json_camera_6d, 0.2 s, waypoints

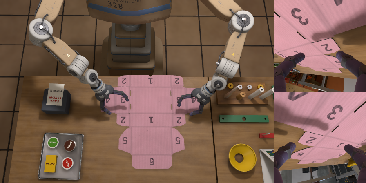R -97 72 1278, 50 58 64, 79 -60 -7, 94, tips 0 -56 146, 0 55 147. L 241 87 1279, -51 57 64, 79 61 8, 60, tips 0 39 146, 0 -38 147. Base. Camera 2103, 0 -31 -95
{"right": {"position": [-0.097, 0.072, 1.278], "rotation": [-0.344, -0.546, 0.764, 0.794, -0.604, -0.073], "gripper": 0.094, "thumb": [0.000, -0.056, 0.146], "index": [0.000, 0.055, 0.147]}, "left": {"position": [0.241, 0.087, 1.279], "rotation": [0.344, -0.548, 0.763, 0.788, 0.610, 0.082], "gripper": 0.060, "thumb": [0.000, 0.039, 0.146], "index": [0.000, -0.038, 0.147]}, "base": [0.000, 0.000, 0.000]}

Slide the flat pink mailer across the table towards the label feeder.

{"right": {"position": [-0.097, 0.072, 1.279], "rotation": [-0.345, -0.546, 0.763, 0.794, -0.604, -0.074], "gripper": 0.094, "thumb": [0.000, -0.056, 0.147], "index": [0.000, 0.055, 0.147]}, "left": {"position": [0.241, 0.088, 1.280], "rotation": [0.344, -0.547, 0.763, 0.788, 0.610, 0.082], "gripper": 0.060, "thumb": [0.000, 0.038, 0.146], "index": [0.000, -0.038, 0.147]}, "base": [0.000, 0.000, 0.000]}
